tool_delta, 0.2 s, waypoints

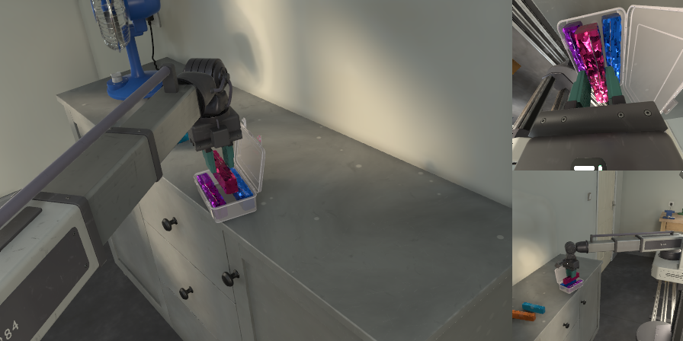R -132 550 922, 0 100 0, 93 0 38, 27. Base. Camera 644, -6 53 85, 99 10 0

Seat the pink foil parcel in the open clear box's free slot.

R498500500500500501499 B500499500
